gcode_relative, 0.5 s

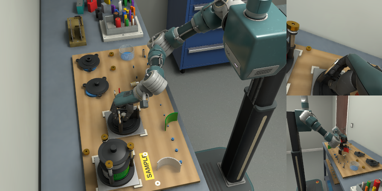R 535 13 103, 15 9 -98, 91 -40 10, 12, tips 14 34 124, 24 61 125, 6 61 125, -10 39 63, -21 39 57. Base. Camera 627 813 1088, -15 -67 -73, -97 22 0

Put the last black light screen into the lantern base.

G91 G1 X-6.5 Y-8.6 Z55.2 A-0.2 B0.1 C10.6 S12.6
M100 (ring) 0.1 0.4 1.7
M100 (little) -0.3 -0.1 1.0
